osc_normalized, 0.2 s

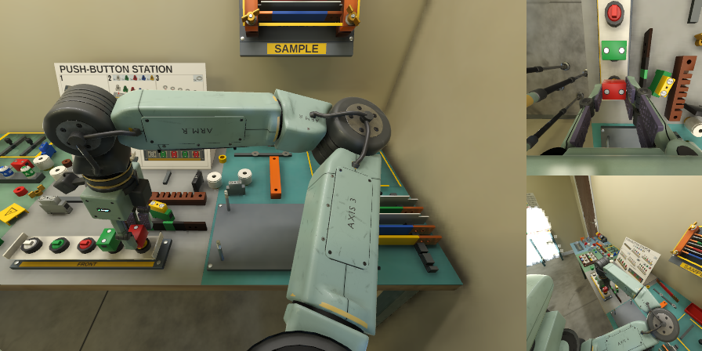R 374 361 91, -6 12 -99, 93 38 -1, 35. Base. Camera 232 31 484, 67 27 -69, 38 -93 0

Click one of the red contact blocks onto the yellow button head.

[0.006, 0.003, -0.039, 0.000, 0.000, 0.000, 0.55, 0.000, 0.000, 0.000]
